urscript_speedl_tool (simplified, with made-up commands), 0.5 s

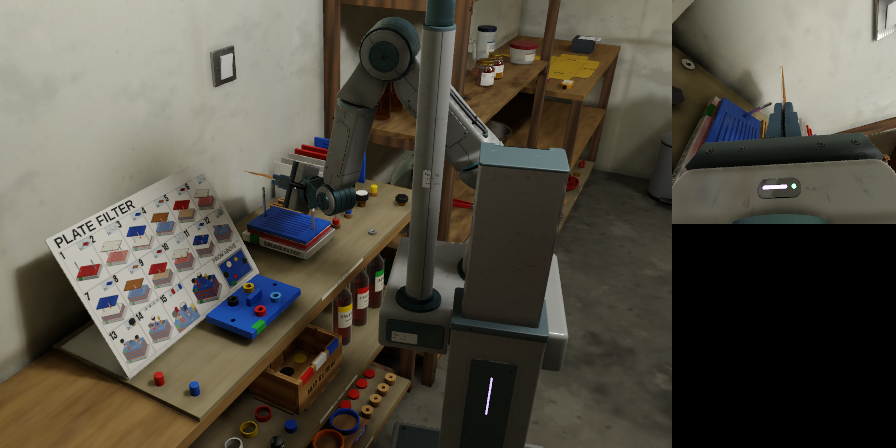R -142 632 1378, -64 16 75, 24 -89 39, 3. Base. Camera 833, 0 48 88, 100 0 0

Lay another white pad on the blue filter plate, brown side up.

speedl(in_tool([0.004, -0.052, -0.008, -0.18, -0.22, -0.44]), a=5)
rq_move(254)
set_base([0.000, 0.000, 0.000])
